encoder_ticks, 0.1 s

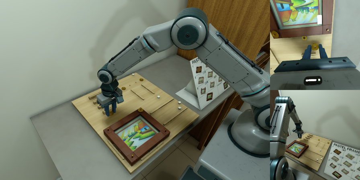R joints -24 50 -2 86 2 44 29, 602 230 106, 0 0 -100, 13 99 0, 27. Torso joints 592. Base. Camera 140 612 731, 49 -60 -63, -75 -66 4
1774,2622,2028,3021,2073,2547,2376,27,592,0,0,2048

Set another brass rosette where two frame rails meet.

1741,2618,2027,3024,2076,2548,2407,1,592,0,0,2048
